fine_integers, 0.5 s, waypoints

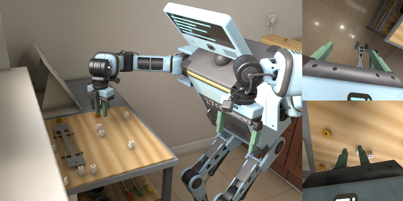R 562 -274 79, 0 1 -100, -35 94 1, 31. L 421 323 229, 0 0 -100, 0 -100 0, 110. Base. Camera 1058 786 697, -52 -73 -43, -82 57 3
56209,-27360,7859,-5563,30903,109,3096,42051,32301,22909,-31402,-20,-10,11000,0,0,0

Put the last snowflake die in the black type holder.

59725,-20029,7490,-2289,31266,118,3096,42051,32309,22899,-31415,-21,-10,11000,6,-20,-2
